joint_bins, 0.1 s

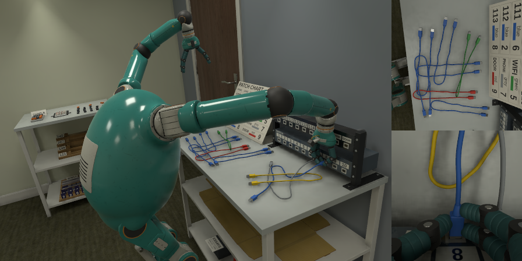R joints 106 78 -104 69 116 -64 -79, 584 -444 856, 9 8 -99, 7 99 9, 6, tips 0 -13 144, 12 11 146, -12 11 147. L joints 146 71 -80 92 -64 110 40, 455 207 1235, 18 5 -98, 95 -27 16, 126, tips 0 75 145, 12 -74 147, -12 -74 147. Torso joints 424. Base. Camera -339 -1006 1413, 49 80 -35, 82 -56 -11

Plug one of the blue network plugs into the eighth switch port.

129 130 128 132 127 129 130 0 128 118 133 128 136 132 128 137 132 128 129 128 129 128 128 128 255 128 128 128 128 128 128 128 128 128 128 128 128 128
